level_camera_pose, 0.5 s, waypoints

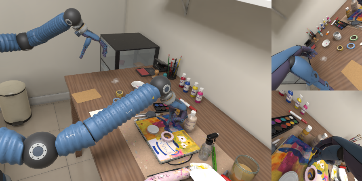R 232 621 739, 1 100 0, 97 -1 23, 28, tips 15 20 144, 24 63 142, 6 63 142, -9 31 70. L -201 478 1102, 0 100 0, -90 0 -43, 116, tips 15 27 139, 23 -111 142, 6 -111 142, -10 -112 137. Camera 1453, 5 53 85, 100 -10 0
R558655435501600500597499523028t500500500i500500500m500500500r500500500 L450620526500600500410500457116t500500500i500500500m500500500r500500500

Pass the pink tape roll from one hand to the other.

R558656424500600500597500523027m500501500 L450619525500600500410500457116
